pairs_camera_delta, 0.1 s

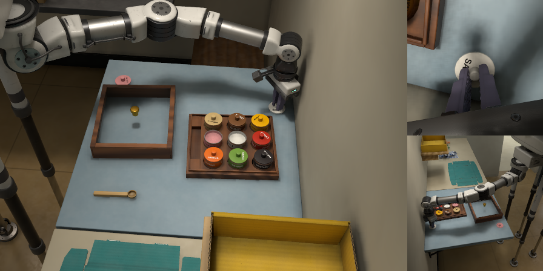R 232 -97 1428, -2 66 75, -46 -68 58, 12. Base. Camera 1026, 2 -66 -75

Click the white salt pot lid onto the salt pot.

position x=+0 y=-2 z=-2 grip=-6 | base forward=+0 left=+0 turn_left=+0.0
